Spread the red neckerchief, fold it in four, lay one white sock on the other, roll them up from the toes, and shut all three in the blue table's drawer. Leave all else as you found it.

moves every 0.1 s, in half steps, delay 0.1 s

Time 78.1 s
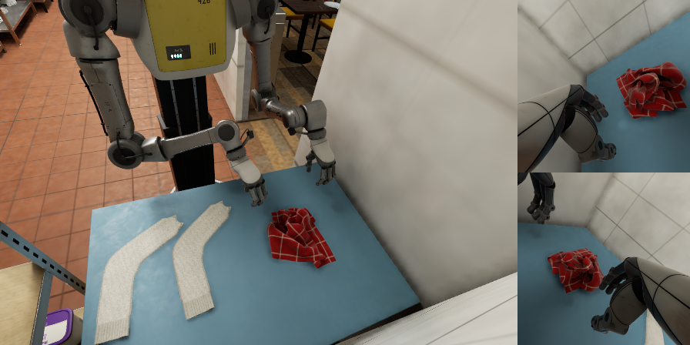C548 R514671376513599489565483426049t513518634i525583635m506584635r489584631e406647396 L568667400500600501446499584050t513482634i525416636m506416635r489415631e520649494

R550518501480474475500
R550518501480472475500e492490472
R552518500480472475500e498490474
R552520498480474475500e505494482
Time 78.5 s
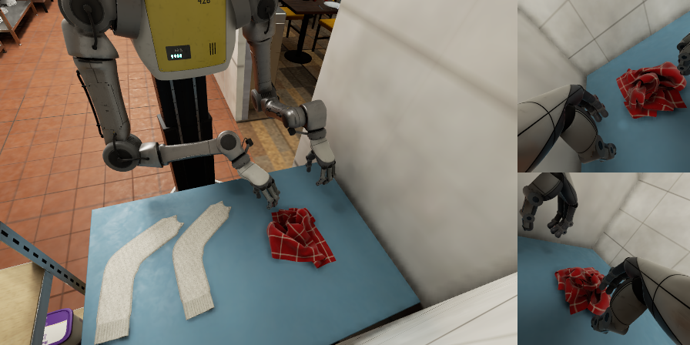C548 R526674375531593479573463443050t513518634i525583635m506584635r489584631e405645391 L568667400500600501446499584050t513482634i525416636m506416635r489415631e520648494

R548526497482476477500
R544530497485478481500
R536540496491484487500
R528546492
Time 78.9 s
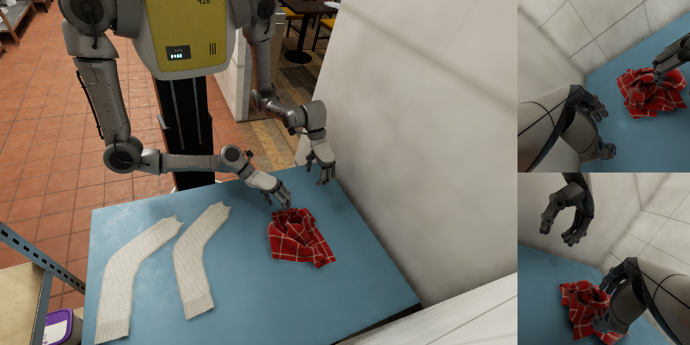C548 R537680374546585474575447460050t513518634i525583635m506584635r489584631e408645391 L568667400500600501446499584050t513482634i525416636m506416635r489415631e520649494

R514532495
R504512498
R498500500500500500500
hold
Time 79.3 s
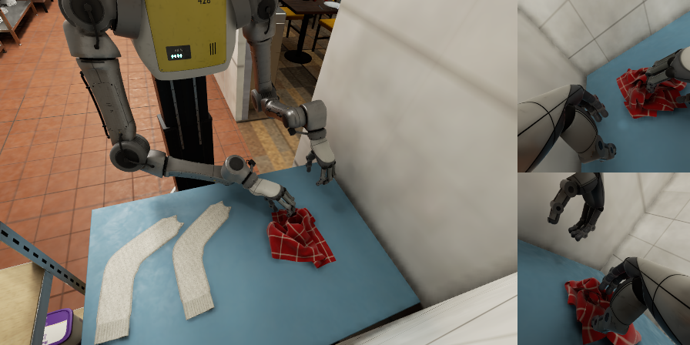C548 R540685373548584475574446461050t513518634i525583635m506584635r489584631e411645393 L568667400500600501446499584050t513482634i525416636m506416635r489415631e520649494

hold
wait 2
R498498500
R498496500
hold
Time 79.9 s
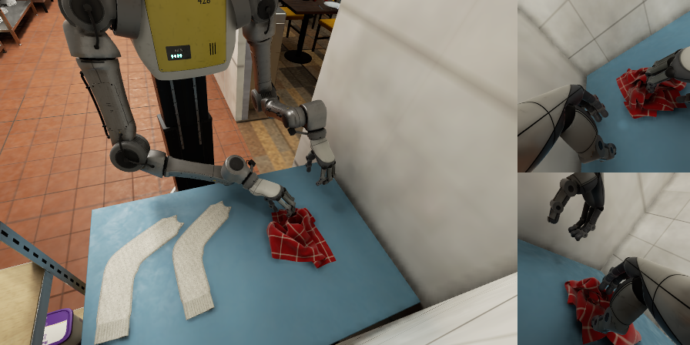C548 R540685373548584475575446461050t513518634i525583635m506584635r489584631e411645393 L568667400500600501446499584050t513482634i525416636m506416635r489415631e520649494

R498498500
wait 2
R498500500
R496504502
R496508502
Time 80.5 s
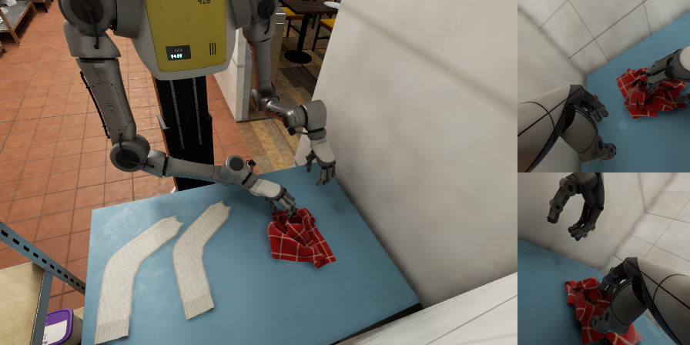C548 R540686373548584475575446461050t513518634i525583635m506584635r489584631e411645393 L568667400500600501446499584050t513482634i525416636m506416635r489415631e520649494

R498510502
R498510502
R498508502
R498508500
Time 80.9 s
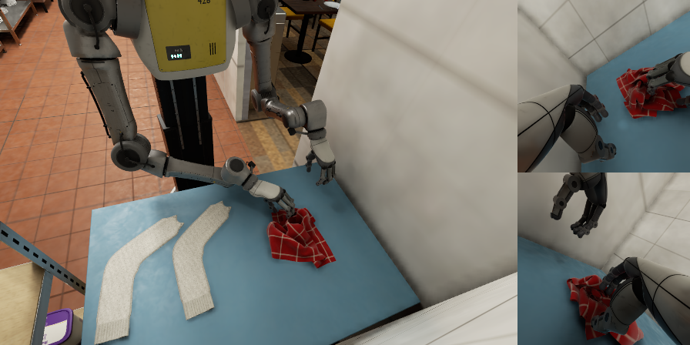C548 R540688373548584475575446462050t513518634i525583635m506584635r489584631e411646394 L568667400500600501446499584050t513482634i525416636m506416635r489415631e520649494

R498508500
R498508500
R496510502
R496510502
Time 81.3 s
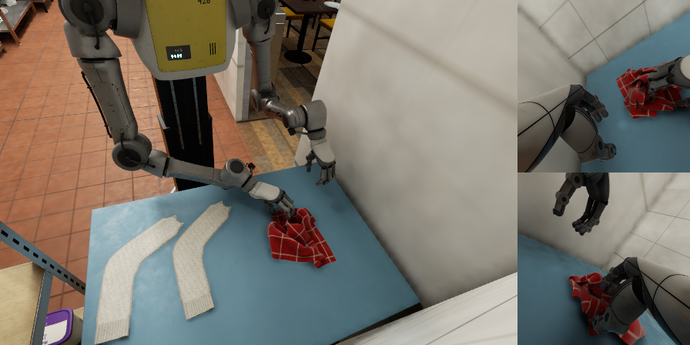C548 R540690373548584475575446461050t513518634i525583635m506584635r489584631e412646395 L568667400500600501446499584050t513482634i525416636m506416635r489415631e520649494

R498508502e504498496
R498508500
R498512498
R498498500
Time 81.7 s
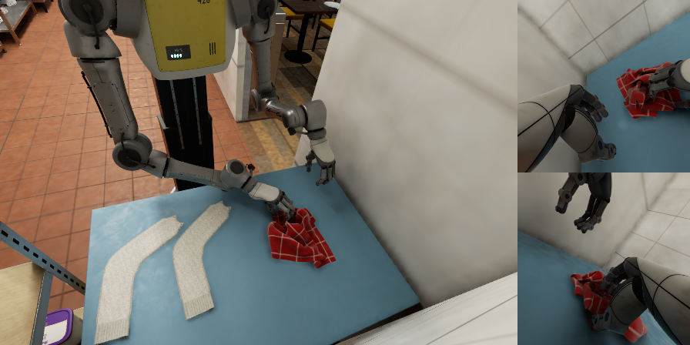C548 R540692374548584475575446461044t514523634i525583635m506584635r489584631e412646395 L568667401500600501446499584050t513482634i525416636m506416635r489415631e520649494

Rt499494500
Rt499493500
Rt499496500
hold
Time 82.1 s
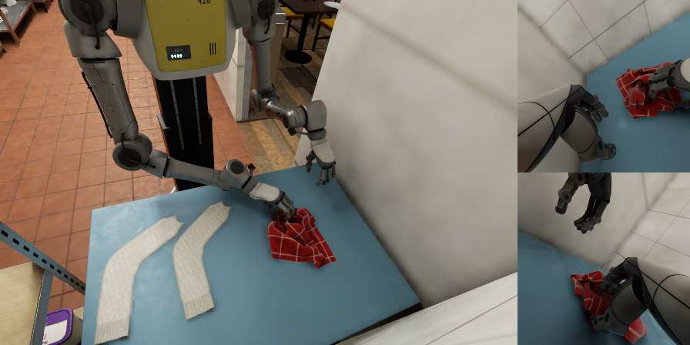C548 R540691374548584475575446461048t513519634i525583635m506584635r489584631e412646395 L568667400500600501446499584050t513482634i525416636m506416635r489415631e520649494

hold
R482500503500504500500t499496500 L492500501496506496500
R467500510500506498500 L488504499490512495500
R457500515500508498500 L486506501485516493500
R455500517500508500500t499495500 L486506501485518493500
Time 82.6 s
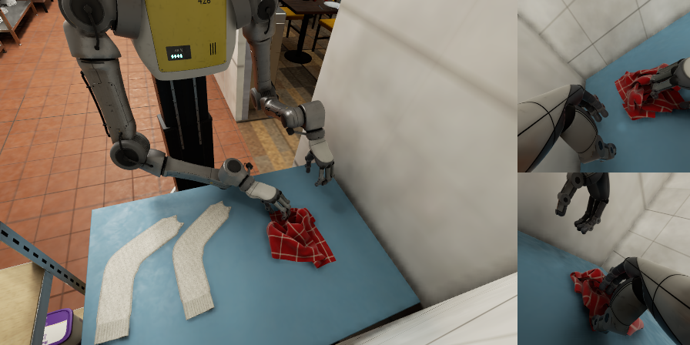C548 R535691375548584473573445459049t513519634i525583635m506584635r489584631e407647398 L567668400503600495452506588050t513482634i525416636m506416635r489415631e519648499

R455500515500510500500 L486506499485518493500
R457500513500510500500 L486506497485518493500
R459500511500510498500 L481510491483518493500
R459502511498510500500t499496501e469504516 L479510485479518493500
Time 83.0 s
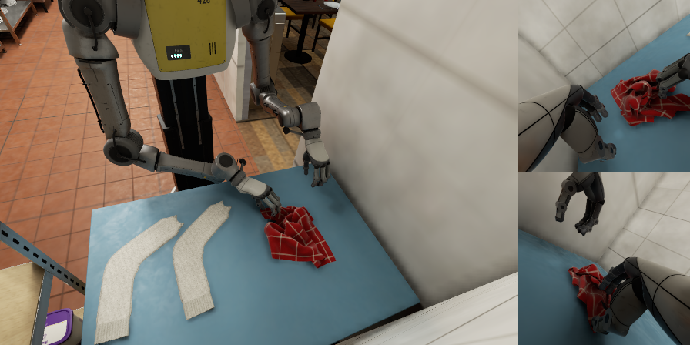C548 R527691378546584470570445454049t513518634i525583635m506584635r489584631e400649403 L564670398507599484464517592050t513482634i525416636m506416635r489415631e518647506

R459502511500510500500 L475512482476516494500
R461502509500512500500t499495501 L472514476476514494500
R460500507500512500500 L472514472476514496500
R460502507500512500500 L472514472474516496500
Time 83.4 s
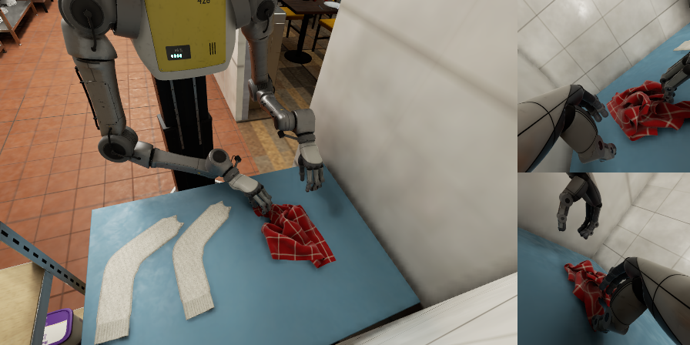C548 R518691379543584467566446448049t513519634i525583635m506584635r489584631e394649407 L559673392508593465477536591050t513482634i525416636m506416635r489415631e515646510

R460502507500512500500t499494500 L472514472474516494500
R462502507498510500500 L472516474474516494500
R466502506498510500500t499493500 L474514476478514496500
R470502506500508500500 L481510479482512495500
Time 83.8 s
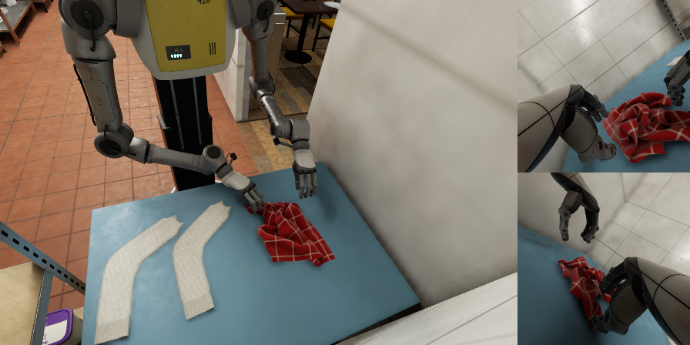C548 R511691380540584463562446443048t513519634i525583635m506584635r489584631e389650412 L554676386507586450488551585050t513482634i525416636m506416635r489415631e517645514

R480502503500506500500t499493500 L487504487488506497500
hold
Rt499493500
hold
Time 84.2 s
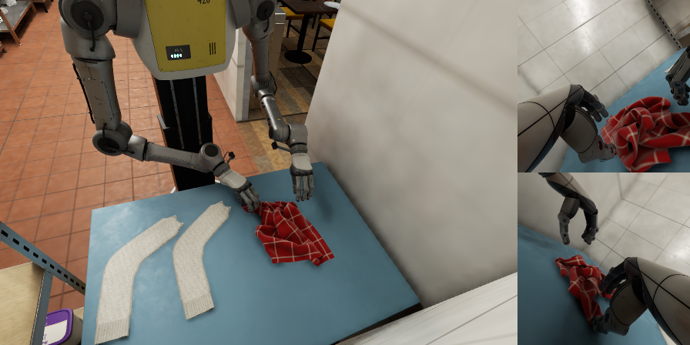C548 R510691381540584463561446442049t513518634i525583635m506584635r489584631e388650414 L553676385507584446490554583050t513482634i525416636m506416635r489415631e518644514

hold
Rt499493501
hold
Rt499492501 L496498498
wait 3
L478510496
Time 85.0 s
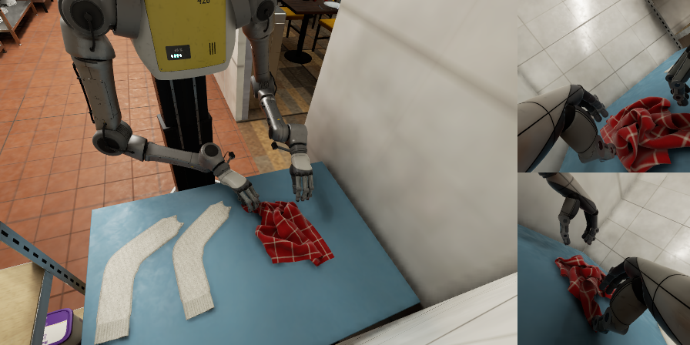C548 R510691381540584463561446442049t513518634i525583635m506584635r489584631e388650414 L552676384507584446490554583050t513482634i525416636m506416635r489415631e518644514

L455520491
L443526488
Rt499492500 L443526488
L453528489
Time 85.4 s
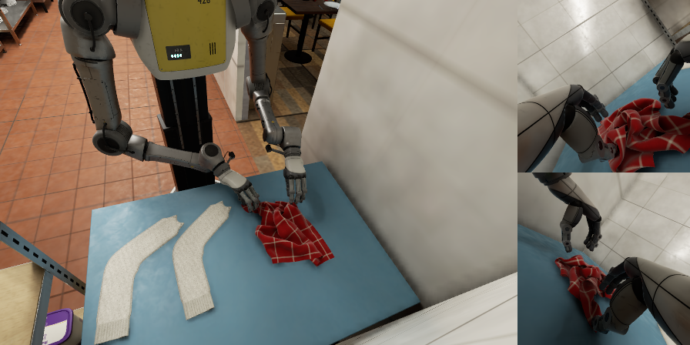C548 R510691381540584463561446442049t513518634i525583635m506584635r489584631e388650414 L544680382507584446490554583050t513482634i525416636m506416635r489415631e508646511

L463530493500502500500
L480532497
L490530499
Rt499491500 L496528500
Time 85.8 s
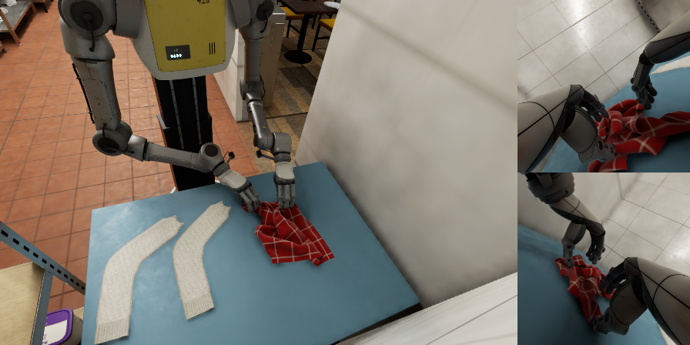C548 R510691381540584463561446442049t513518634i525583635m506584635r489584631e388650414 L538687381507584446491554583050t513482634i525416636m506416635r489415631e505647509

L496526502
L498514502
hold
hold
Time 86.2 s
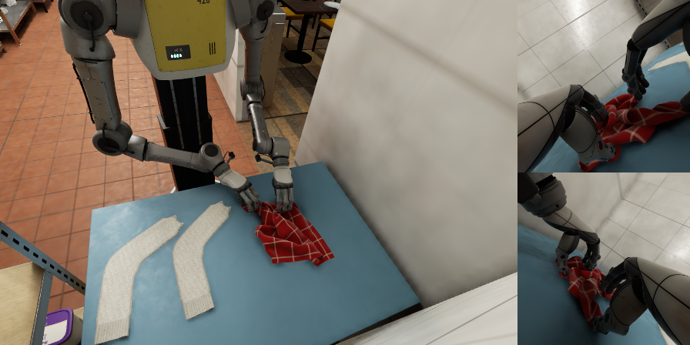C548 R510691381540584463561446442050t513518634i525583635m506584635r489584631e388650414 L538691381507584446491554583049t513481634i525416636m506416635r489415631e505647509

hold
L505500516
L512500533
L517500545
L519500545t499503500
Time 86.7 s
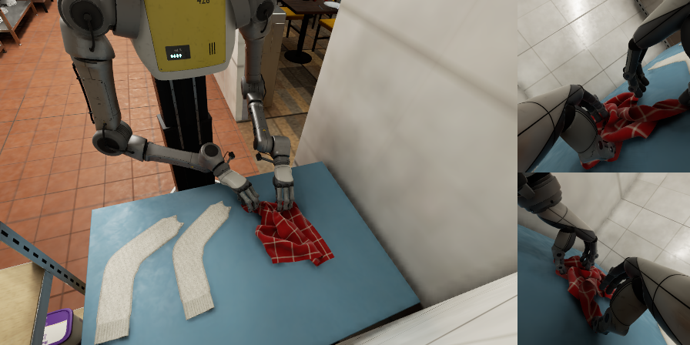C548 R510691381540584463561446442050t513518634i525583635m506584635r489584631e388650414 L539691385506584446491554584048t513481634i525416636m506416635r489415631e508645514

L523500543500498500500
L527500538500496500500
Rt499492500 L530498534500494500500t499504501
L534500532500492500500
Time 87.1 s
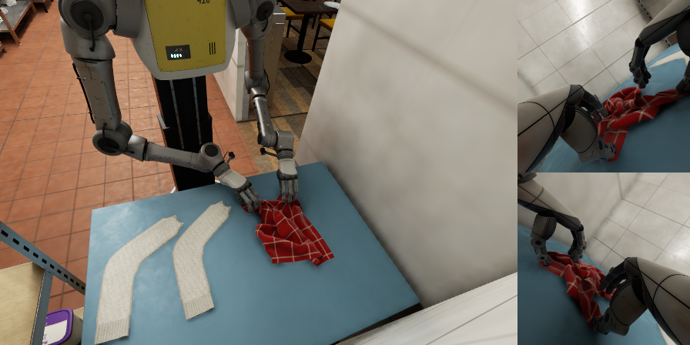C548 R510691381540584463561446442050t513518634i525583635m506584635r489584631e388650414 L545691394508584446489554583049t513481634i525416636m506416635r489415631e511643521

L538500527500492500500
L540500525500490500500t499504500
L542500523500490498500
L542500521500490498500
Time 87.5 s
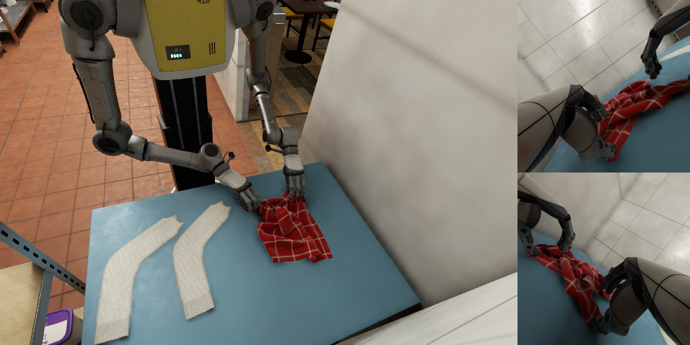C548 R510691381540584463561446442050t513518634i525583635m506584635r489584631e388650414 L553691399510584447483554582049t513481634i525416636m506416635r489415631e512641523

L541500519500488500500t499504500
L543502517500486500500
L543502515500486498500
Rt499493501 L543500513500488498500
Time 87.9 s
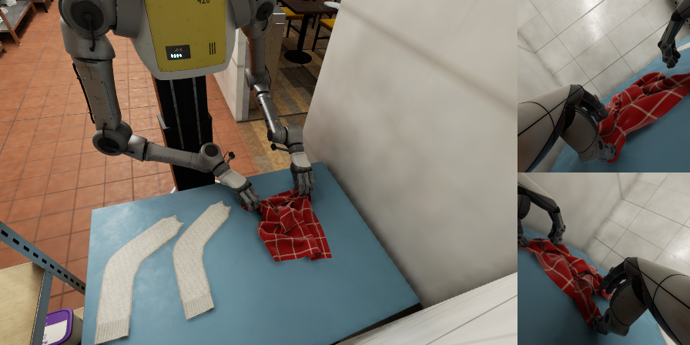C548 R510691381540584463561446442050t513518634i525583635m506584635r489584631e388650414 L563691403515584448476554581049t513482634i525416636m506416635r489415631e511642523

L541500513500488500500
L535500510500488500500
L521500507
hold
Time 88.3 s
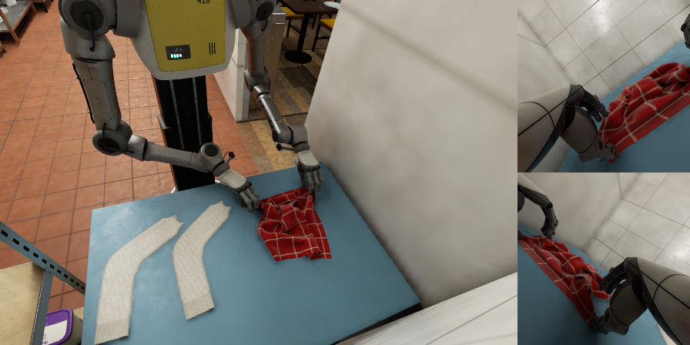C548 R509691381540584463561446442050t513518634i525583635m506584635r489584631e388650414 L570691405519584449470554579050t513482634i525416636m506416635r489415631e509642522

hold
hold
hold
hold
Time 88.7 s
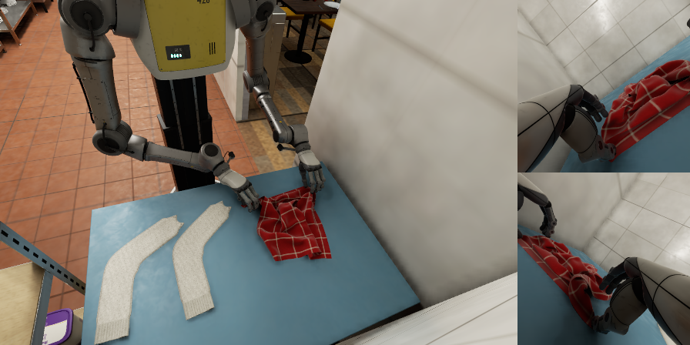C548 R509691381540584463561446442050t513518634i525583635m506584635r489584631e388650414 L570691405519584449470554579050t513482634i525416636m506416635r489415631e509642522

R498502500509498509500t499496500i500499500m500499500r500499500 L498500500510498503500t500502500i500502500m500501500r500501500e487506487
R498498500517498519500t500503500i500496500m500495500r500495500 L498498500523498508500t501496500i500505500m500504500r500505500
R500496502520496523500t501504500i500495500 L498496500529496512500i500506500m500505500
R500494504520496525500t501505500m500495500r500496500e521500483 L498494502531496512500t501496500i500506500m500505500r500505500
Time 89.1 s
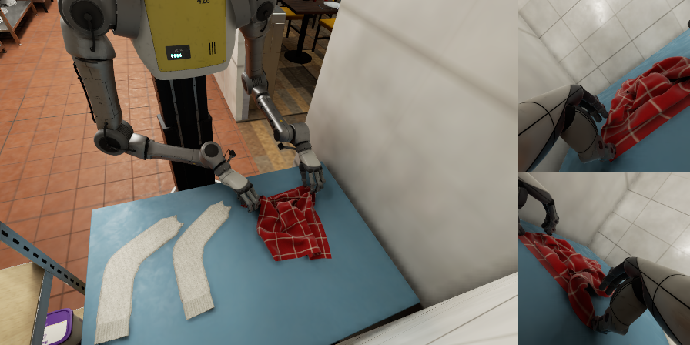C548 R509691381529592473568461438043t514521634i525579635m506579635r489580631e389650414 L570691406514592463465539585042t514479634i525421636m506420635r489420631e508644518

R500492504522496527500t500502500i500499500m500499500r500497500 L496492502531496512500t501496500m500505500r500504500
R500492504524496526500t500507499i500496500m500498500r500494500 L498494502533496512500t501496500e511512463
R500494506524496526500t500501500i500499500m500499500r500499500 L498494502531496514500t500501500i500502500m501500500r500503500
R500494504522496525500t500504500i500498500m500498500r500501500 L498496502531496512500t501487497i500509498m500503499r500505500
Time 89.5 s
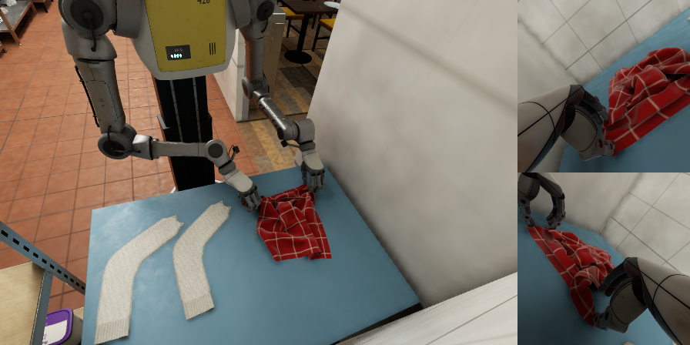C548 R509691382514598488574482436036t514525634i525576635m506577635r489575631e395650409 L570691407507598482461519590036t514476634i525424636m506424635r489423631e510646511

R500494504520496523500t500499500i500501500m500501500r500503500 L498494502529496512500t500499500i500500499m500501500r500501500
R500494504517496521500t500499500m500501500 L498494502525496510500t500496500i500503500r500501500
R500494502511498513500 L498496502516498505500t499504502i500495501m500499501r500497500
Lt500502501r500498500
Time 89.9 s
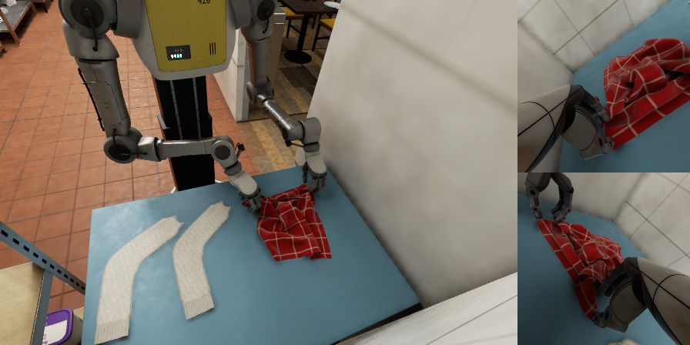C548 R509690383501600500577500437037t514524634i525577635m506578635r489578631e401649405 L569691408501600499458501591030t515472634i525427635m506425635r489425631e515647505

hold
hold
R496514500 L496510500
R498526502 L496524500
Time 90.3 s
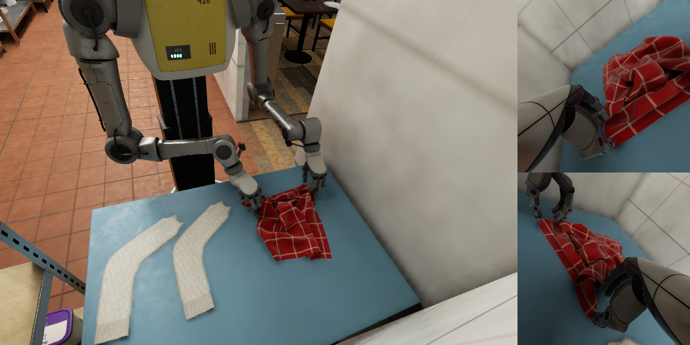C548 R508692383500600500577500437038t514524634i525577635m506578635r489578631e401649405 L569692408501600500458500591033t515474634i525424635m507424636r489424631e515647505

R498528502498500500500 L496526500500500502500
R498520502 L498520500
R498512502e500498496 L498510500
hold
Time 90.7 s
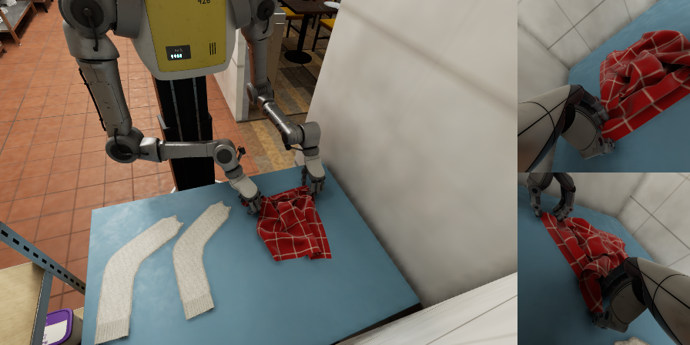C548 R509695384500600499577500437038t514524634i525577635m506578635r489578631e401649405 L569695408500600500458500591033t514474634i525425635m507425635r489424631e514647505

Lm500499500
hold
Rt500502500i500499500m500498500r500498500 L498504502t501497500i500501500m500502500r500502500
R498502500t501505500i500495500m500495500r500495500 L498506502t501494500i500504500m500505500r500505500
Rr500495500 L500508502r500505500
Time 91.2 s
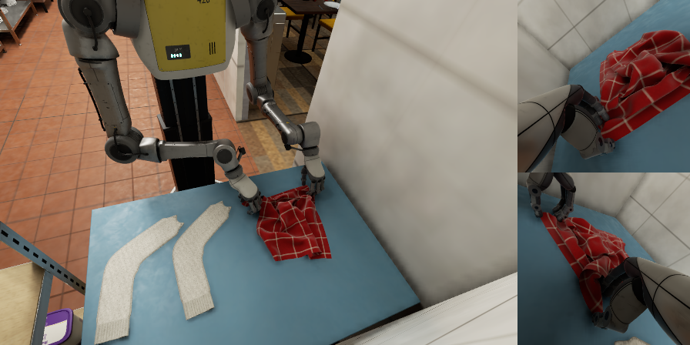C548 R509695384500600500577500437033t514525634i525575635m506575635r489575631e401649405 L569695408500600500458500591030t515473635i524427635m507428635r489427631e514647505

R500502498i500495500m500495500r500495500 Lt501493500i500505500m500505500r500505500
R502502498t501505500i500495500m500495500r500495500 L500508500t501493499i500505500m500505500r500505500
Ri500495500m500495500r500495500 L500508498t501492499i500505500m500505500r500505500
R502502498t501505500i500495500m500495500r500495500 Lt501491499i500505500m500505500r500505500
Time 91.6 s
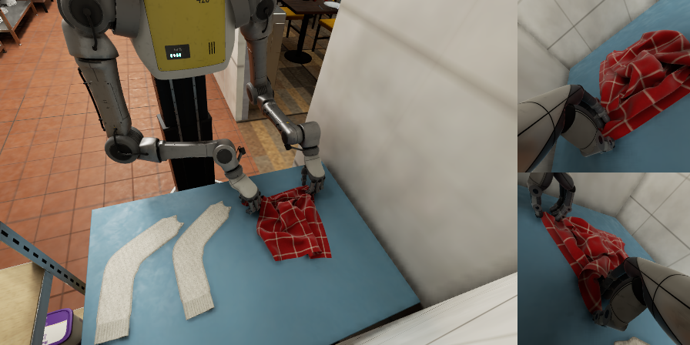C548 R509695383500600500577500437026t515527634i525569635m506569635r489570631e402649405 L569695408500600500458500591021t515469635i524432635m507433635r489432631e515647504

Rt501506500i500495500m500495500r500495500 L500508500i500504500m500505500r500505500
R500502498t501506500i500495500m500495500r500495500 Lt501495500i500504500m500505500r500505500
Rt501507500i500495500m500495500r500495500 L498508502t501495500i500504500m500505500r500505500
Rt501507500i500495500m500495500r500495500 Lt501494500i500504500m500505500r500505500
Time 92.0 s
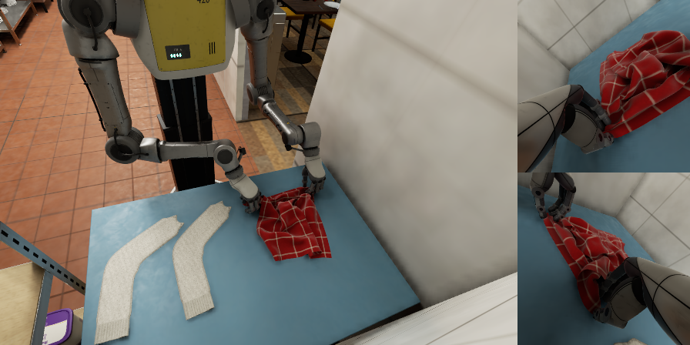C548 R509695383500600500577500437016t515531635i525563636m506563635r489563632e402649404 L569695407500600500458500591011t516465635i524437635m507439635r489438632e515647504

R502504498t501507500i500495500m500495500r500495500 L500508500t501493500i500505500m500505500r500505500
Rt501508499i500494500m500495500r500494500 Lt501492499i500505500m500505500r500506500
Rt502509499i500494500m500495500r500494500 Lt502491499i500505500m500505500r500506500
R500504498t502509499i500494499m500495499r500494500 Lt502490499i500505500m500506500r500506500
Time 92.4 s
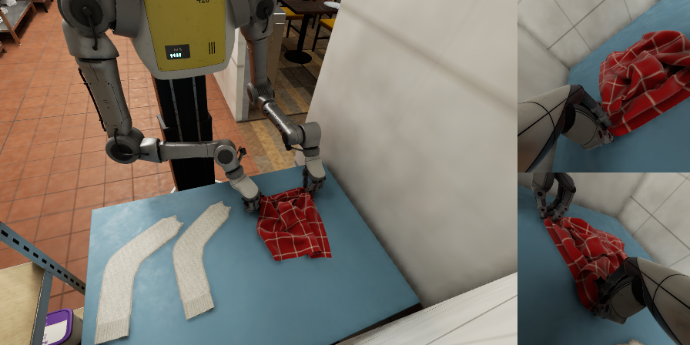C548 R510695383500600500578500437003t516538635i525557636m506557636r489556632e402649404 L570695407500600500458500591004t516463636i525442636m507443636r489445632e515647504

Ri500494499m500494500r500495500 Lt501495498i500506499m500506499
Rt501507500 Lt501493498m500503499
Rt501507499 Lt502485496i499506498m499505498
Rt501509499 Lt503479494i498507497m499506497
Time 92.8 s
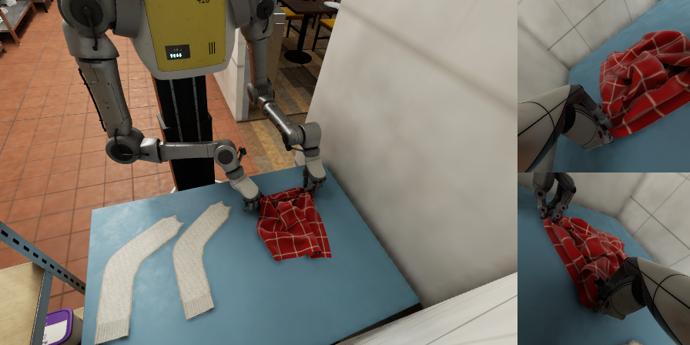C548 R510695383500600500577500437000t517541636i526554636m506552636r489552632e403649404 L570695407500600500458500591002t516463636i525445636m507445636r489449632e515647504

Rt501508498m500498499 Lt503475492i498509496m499507496
Rt502514496i498493498m500496498 L498510502t503477492
Rt502520493i497489496m500495497 Lt503477493
Rt503521492m500495497 Lt503478493
Rt503522492 Lt503478493
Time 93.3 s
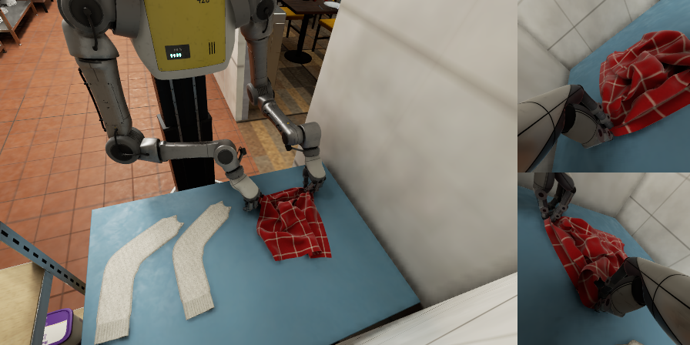C548 R510695383500600499577500437000t517543636i527554636m507550635r489551632e402649404 L570695407500600500458500591000t517460636i526445635m506444636r489449632e515647504

Rt503521493i496489496 Lt503478493
R498482496t502521493m499496498 L498488498t503479492
R497450490498498498500t502521493 L498456494498496498500t503479492
R499416482496496494500t502521493 L499420486494492496500t502480493
R496396476495496492500t502521492e502492466 L497396484494490496500t502481493m500507497
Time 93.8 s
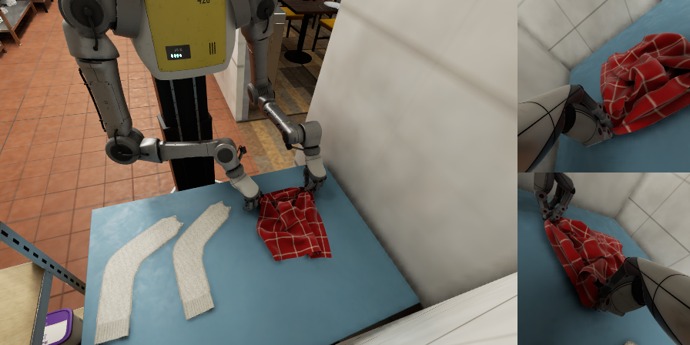C548 R510689381501600499578498437000t517543636i526555636m507551635r489551632e402648402 L570690406501600499457501590000t517458635i526445635m506445636r489449632e515648503

R500390468495494492500t502521492e508484443 L496388476494490496500t502481493e524502476
R505396456494492494500t502521492e513478427 L502392466492488495500t502480493e538500469
R510400443494492494500t502521492e517474425 L507398455492488495500t502480493e535502451
R514404437495492492500t502521492e519472429 L509404449492488495500t502480493e527504432
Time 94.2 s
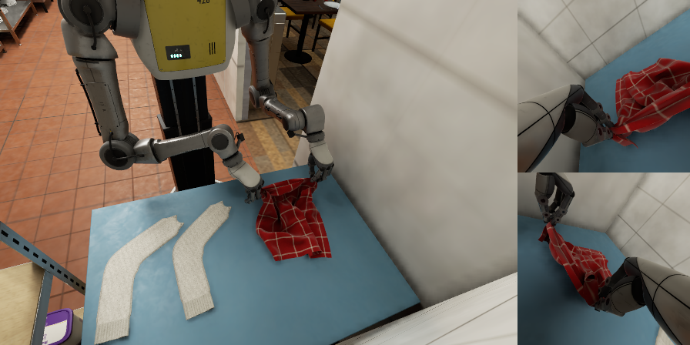C548 R511667373507600495581492441000t517544636i526555636m507551635r489551632e404645389 L570668400504600493450508586000t517458635i526445635m507446636r489449632e520648496

R516406435495492492500t502521492 L506406447492486495500t502480493
R514406435495492492500t502521492 L506406447492486495500t502481493e535498423
R513406433493492492500t502521492 L508408447494488494500t502481493e559488432
R515408433493490490500t502521492 L512410447494488494500t502481493e561484426
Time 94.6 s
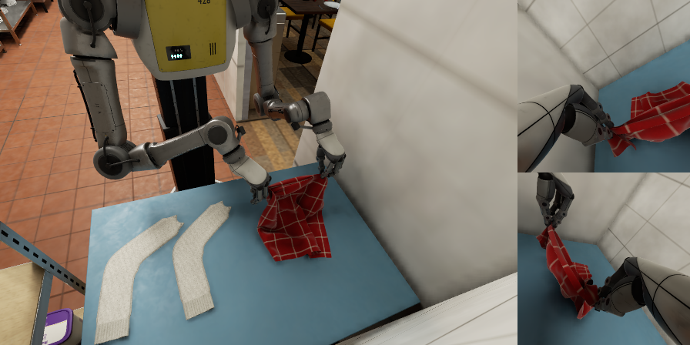C548 R514648359512599492583485446000t517543636i526555636m507551635r489551632e408638376 L573649388509599488442515580000t517458635i526445635m507446636r489449632e528648482

R519412430493492490500t502521492 L516416441492488495500t502481493e546482415
R519418429495496492500t502521492 L517420433492492495500t502481493
R521424426495502492500t502521492 L521422424494496494500t502481493
R523430426495508492500t502521492 L527426420494500494500t502481493
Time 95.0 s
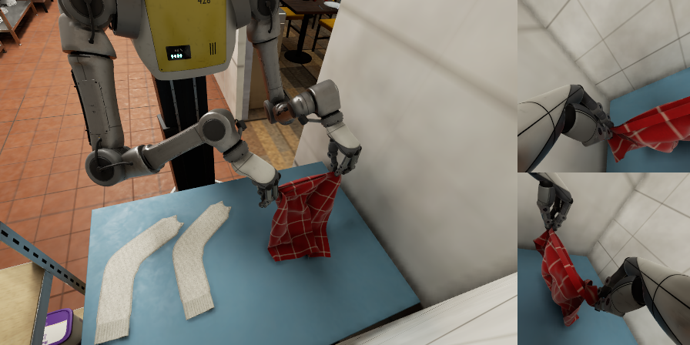C548 R520629343519598488584478450000t517543636i526555636m507551635r489551632e413629364 L577630373514598483437521575000t517458635i526445635m507446636r489449632e537643463

R525434428496510494500t502521492 L532430418494502494500t502481493
R527436428496510494500t502521492 L536436413494504494500t502481493
R529438428496510494500t502521492 L536438411494504494500t502481493
R529440428493512492500t502521492 L536440411494504494500t502481493
